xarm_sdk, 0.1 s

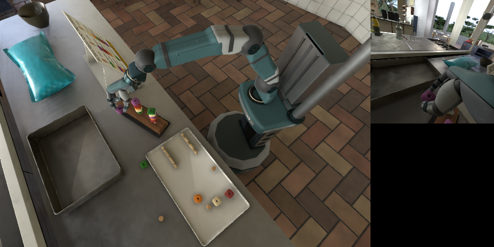R 759 48 190, 22 39 -89, 87 -49 0, 17, tips 15 23 124, 15 67 125, 7 45 63. Camera 583 477 810, -9 -43 -90, -97 23 -1
arm.set_servo_cartesian([758.5, 48.4, 189.8, 179.9, -26.5, 60.7])
arm.set_gripper_position(153)
arm.move_thumb(15.3, 23.4, 124.0)
arm.move_index(14.9, 66.7, 125.4)
arm.move_middle(6.5, 44.6, 62.9)

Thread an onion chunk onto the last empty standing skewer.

arm.set_servo_cartesian([758.7, -7.9, 200.6, 180.1, -25.8, 56.1])
arm.set_gripper_position(18)
arm.move_thumb(16.3, 34.4, 121.6)
arm.move_index(16.5, 55.7, 122.5)
arm.move_middle(6.5, 44.7, 62.8)
